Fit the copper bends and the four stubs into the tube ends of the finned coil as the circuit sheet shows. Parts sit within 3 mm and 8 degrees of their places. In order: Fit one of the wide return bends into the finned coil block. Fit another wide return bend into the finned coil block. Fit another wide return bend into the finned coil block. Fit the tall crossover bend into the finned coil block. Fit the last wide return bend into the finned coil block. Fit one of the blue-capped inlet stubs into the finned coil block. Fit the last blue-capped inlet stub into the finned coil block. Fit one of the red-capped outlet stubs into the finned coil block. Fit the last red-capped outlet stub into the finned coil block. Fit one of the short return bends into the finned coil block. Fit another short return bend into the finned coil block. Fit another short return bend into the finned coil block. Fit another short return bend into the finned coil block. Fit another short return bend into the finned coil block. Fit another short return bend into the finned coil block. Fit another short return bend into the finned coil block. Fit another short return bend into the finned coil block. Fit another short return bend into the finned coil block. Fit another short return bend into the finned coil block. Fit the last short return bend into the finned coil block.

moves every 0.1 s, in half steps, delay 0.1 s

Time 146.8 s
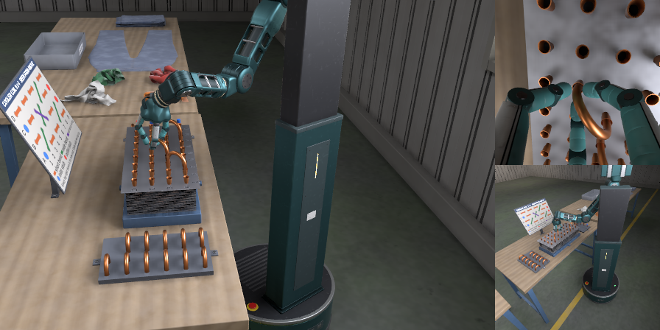C527 R433674625483598509595519475017t500483652i514508652m486508652e500632667

Rt500498501
R500486498t500499501
R499462492
R497452495
R493456507498500498500
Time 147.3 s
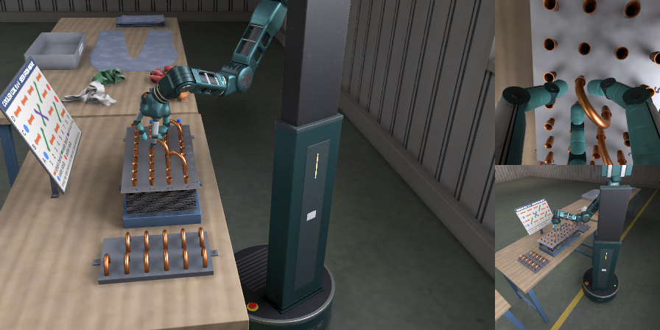C527 R433669624482598509595519475029t500477652i520511652m480511652e499631666

R483472536497500495500
R469492572497502491500
R461508595496504489500
R460514600494504491500
R460516600496502491500
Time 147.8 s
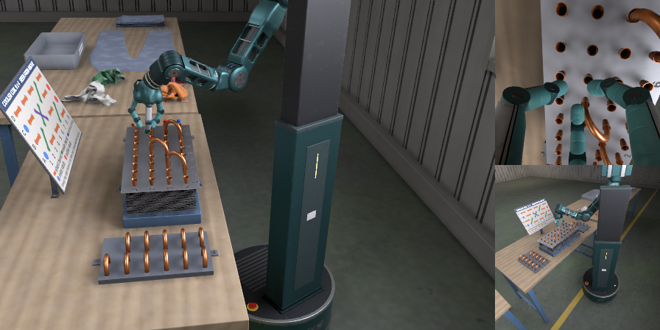C527 R426665640489599506596512473029t500477652i520511652m480511652e495632673

R460516598496502489500
R462516597496504489500
R460516598496504491500
R460518598496502491500
R460518598496502491500
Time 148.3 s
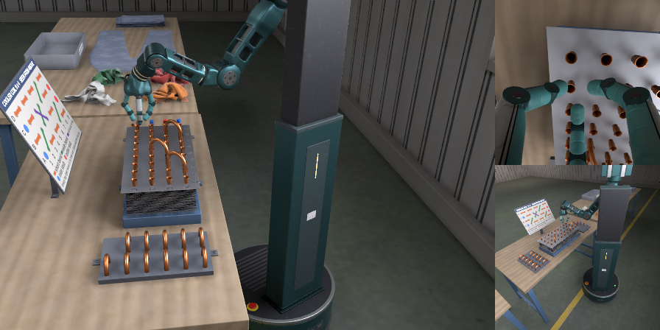C527 R416669664498600502596502470029t500477652i520511652m480511652e488635687

R460522596496504491500
R463534595496504491500
R464546589496502491500
R467558581496502491500
R471566570496504491500
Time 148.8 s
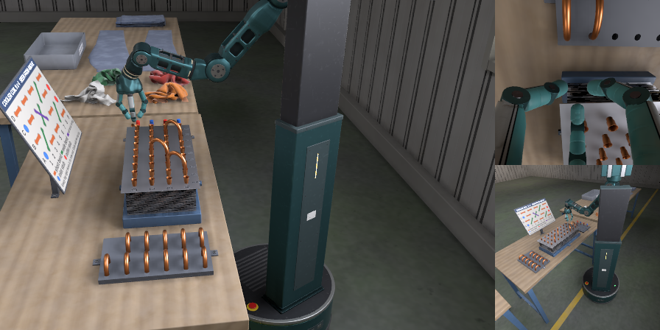C527 R405678690508600497594492468029t500477652i520511652m480511652e480633700

R478570557497504491500
R483566538499502496500
R491562517
R497552504500500500500
R502540500
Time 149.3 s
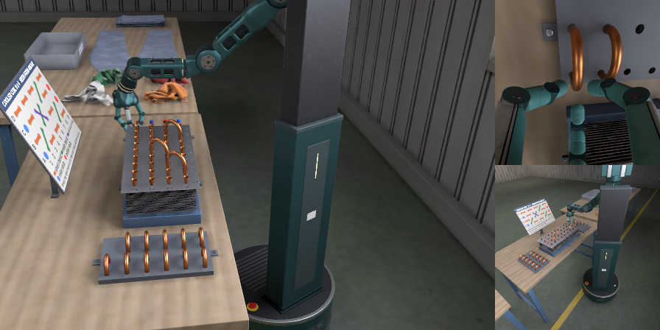C527 R400697703515599494593484467029t500477652i520511652m480511652e473627706

R500524498
R500512498
hold
hold
hold
Rt500505500i496498500m504498500
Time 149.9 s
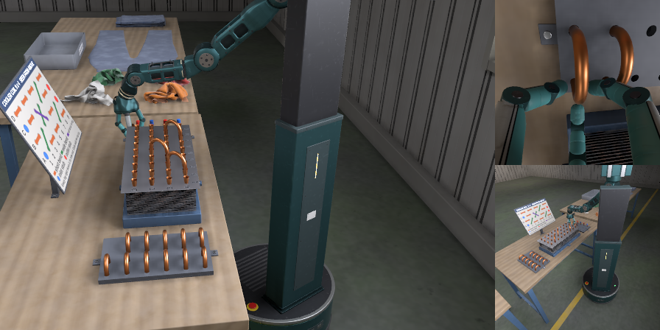C527 R400702703515599494593484467029t500477652i520511652m480511652e471625706

R500498500
Rt500505500m504498500
Rt500505500i496498500m504498500
Rt500505500i496498500m504498500
Rt500505500i496498500m504498500
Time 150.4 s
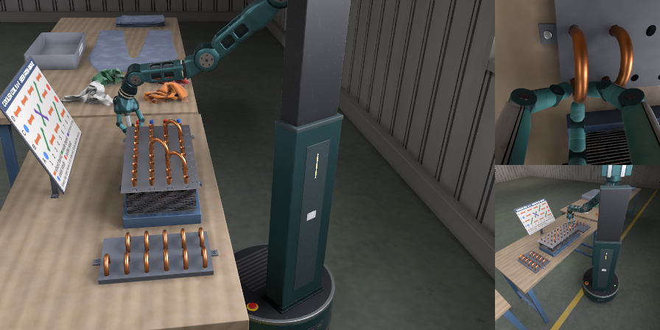C527 R400702703515599494593484467016t500485653i515509652m485509652e471625706

Rt500505500i496498500m504497500
Rt500501500i496498500m504497500
Ri501500500m504497500
Rt500504498i496498498m503498498
Rt500509496i491495495m507496495
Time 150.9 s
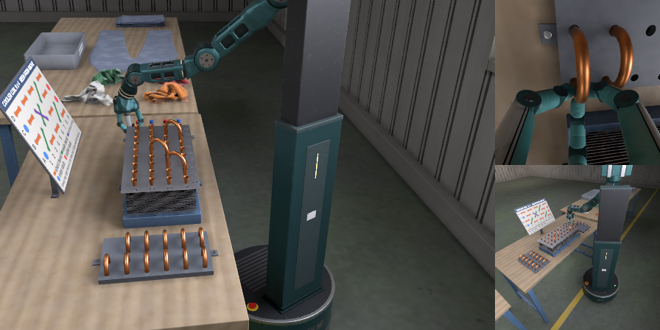C527 R400702703515599494593484467010t500487653i513507653m489506653e471625706

Rt500510496i489493494m509495494
R500486500
R500462498500502500500t500508496
R499436484500508500500
R499416463500516500500i489493494m509495495
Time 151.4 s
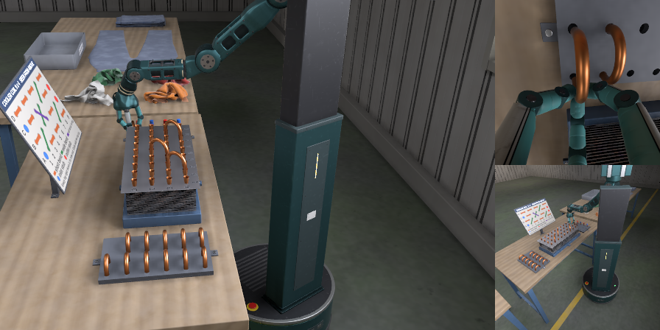C527 R400696702515599494592484465007t500489653i512507653m490506652e472626706

R497408449500520500500t500509495i488492493m510494494
R496406444502520500500t500511495i486492492m512493493
R495412440502520500500t500511494i486491491
R495424436500520500500
R499444425500520498500i486491492
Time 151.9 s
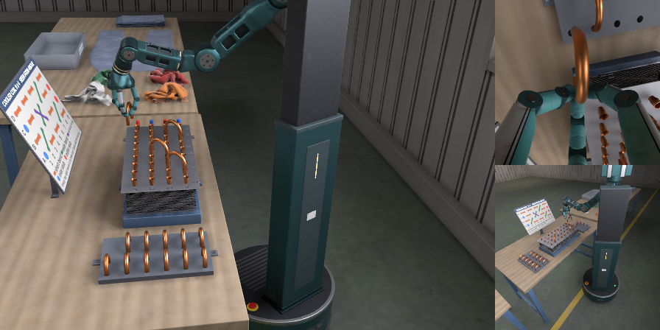C527 R399673688512599492585486449007t500490652i512507652m490506652e471624698

R503464407500520498500i486491492
R507476394500520500500t500507497i490494495m508495496
R512480390500520500500
R522480392500520500500t500508496
R531482396500520500500i490493494
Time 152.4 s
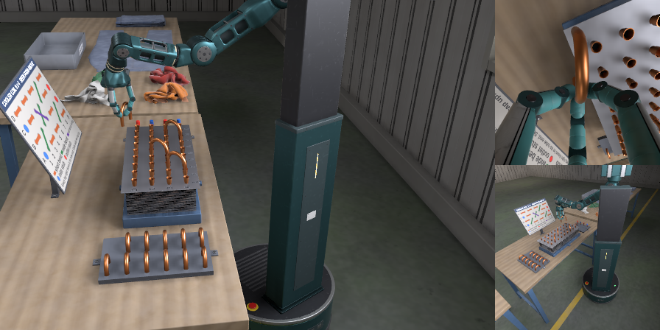C527 R401664661510599490573486433007t500489653i512507652m490506652e468614684

R540488400500522498500
R550492403498522498500
R559496407498520500500
R567500412500520500500
R568500419500520500500
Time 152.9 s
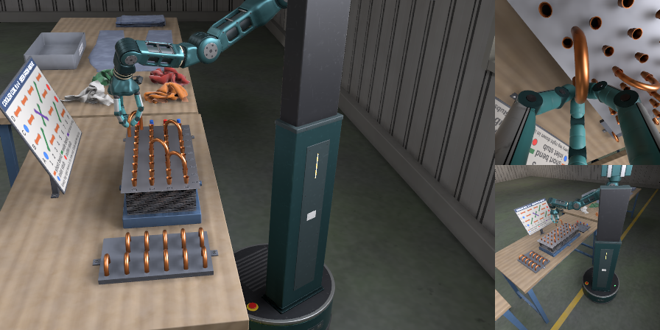C527 R412661636508599488560485421007t500489653i512507652m490506652e472607668

R568502427498520498500
R562504438498518498500
R554506451498514498500
R541506463498510500500
R531508473500508500500
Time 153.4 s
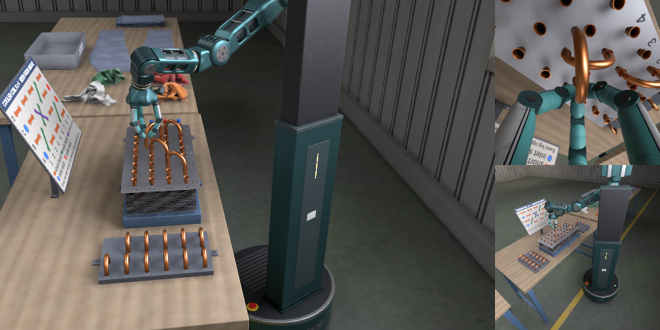C527 R431663617506599486544484412007t500489653i512507652m490506652e480606657

R519508483i490493494
R507504493i490493494
Ri490493494
Ri490493494
Ri490493494
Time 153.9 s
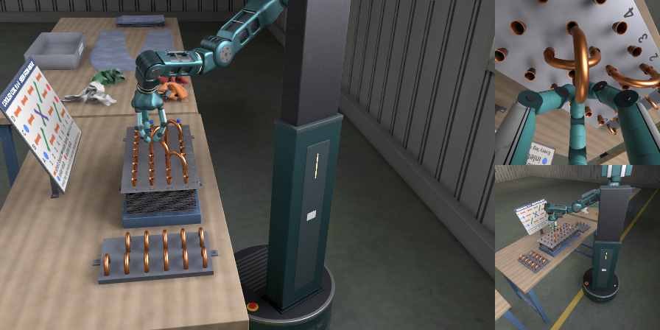C527 R434664614506599486542484411007t500489653i512507652m490506652e483606655

R500502502502502498500i490493494
R500504502504502499500i491493494
R500508502506500499500i491493494
R500514502504500501500i491493494
R500516502i491493495
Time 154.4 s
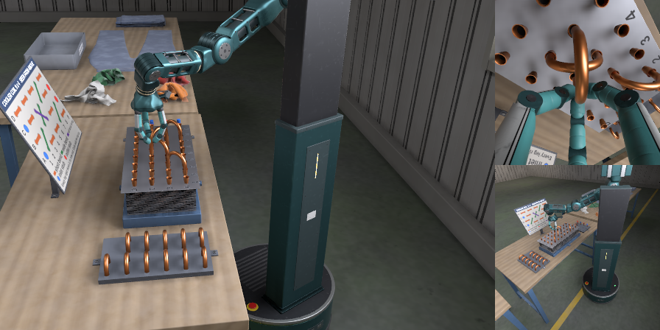C527 R434666614507599489541487410007t500489653i512507652m490506652e482603654

R500520502i491493495
R500518500i491493495
R502518500i491492494
R502514500i490492494
Ri490492494
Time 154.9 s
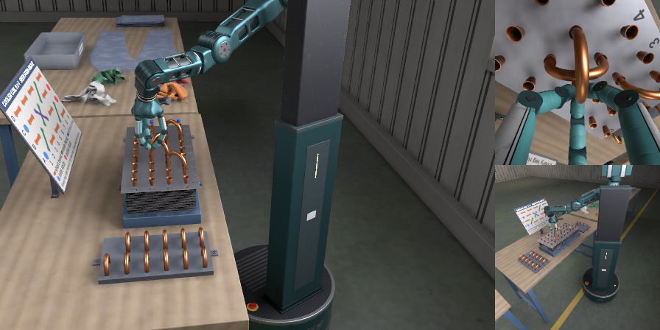C527 R434671614506599489541487410007t500489652i512507652m490506652e482602653

Rt501509496i489492494m510495495
Rt501510495i488491493m511494493
Rt501511494i487490492m513493492
Rt500505497i493495496m506497496
R500502502t500499500i500500501m500500501
Ri501500500m499501500
Rt500498500i501501500m499501500
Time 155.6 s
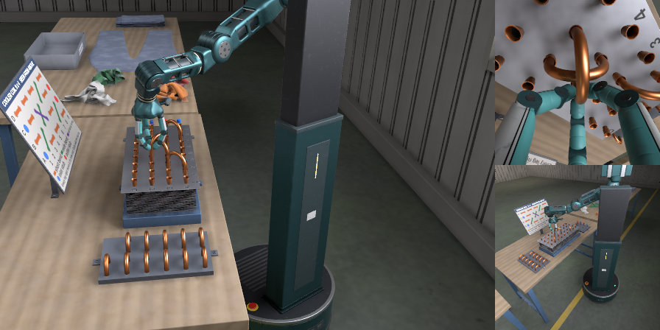C527 R434671614506599489541487410008t500489652i512507652m490506652e481602653

Rt500498500i502501499m498501500
R500500500t500497500i502501499m498501500
Rt500491500i507504500m492504500
Rt500491500
Rt500493500i504502500
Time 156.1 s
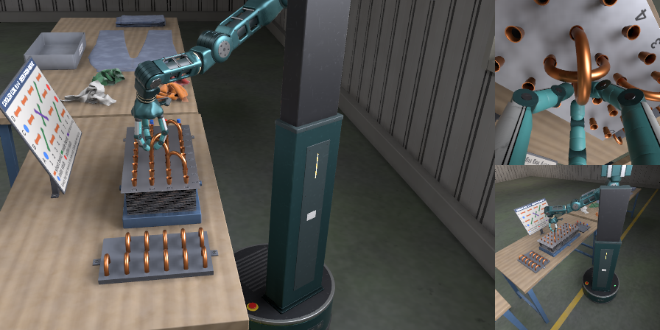C527 R434671614506599489541487410018t500484652i516509652m486508652e481602653

hold
hold
hold
R500486500
R502460502
R501444506
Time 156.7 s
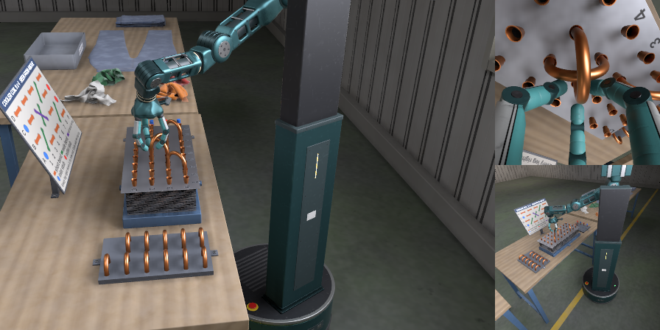C527 R434670614506599489541487410029t500477652i520511652m480511652e481602653

R496442511502500500500
R481458529504502501500
R459486556508502503500
R443510577509502504500
R438522586509502504500
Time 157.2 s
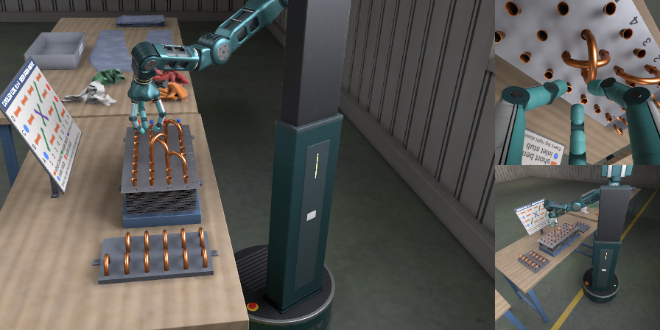C527 R431658619505599490541489409029t500477652i520512652m480511652e480605657

R441524589508502503500
R447524592509502504500
R453524593509502506500
R458524596509502506500
R464524599509502506500
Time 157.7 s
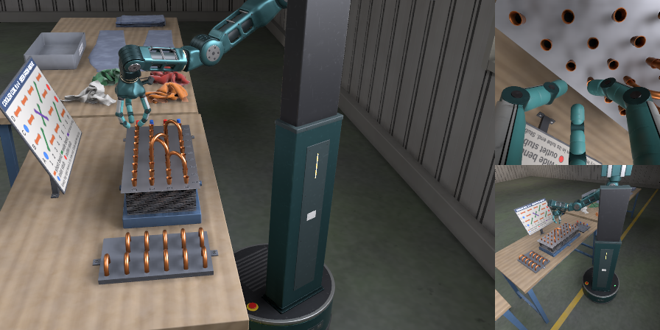C527 R415664643502600499539498408029t500477652i520512652m480511652e473610668

R469524602509502506500
R477526604509502506500
R485528603509502506500
R494532603509502504500
R500536602509502504500
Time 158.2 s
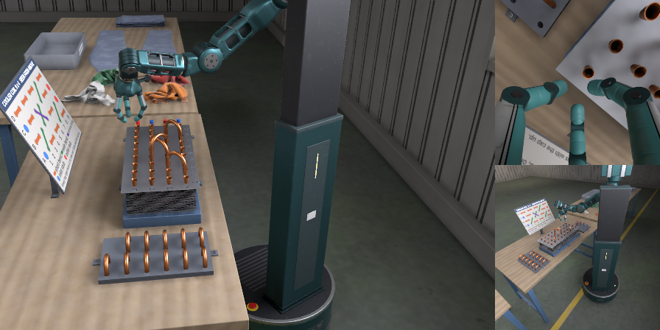C527 R406672674496600508537508408029t500477652i520512652m480511652e473620682

R504544600509502506500
R507550597509502506500
R509554595509502506500
R514554594511502506500
R514552590509502506500
